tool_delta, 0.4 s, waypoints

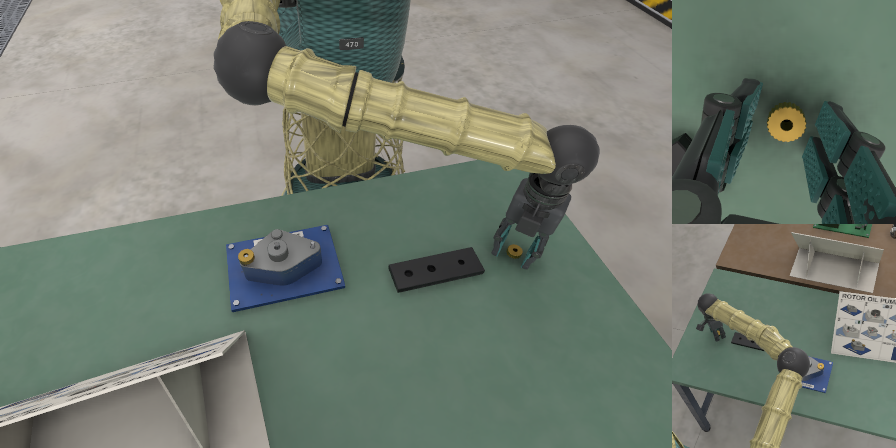R 329 640 454, 1 100 -1, 83 -1 -55, 44. Camera 664, -2 78 63, 100 2 0

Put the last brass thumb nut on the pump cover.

R501500504500500500474
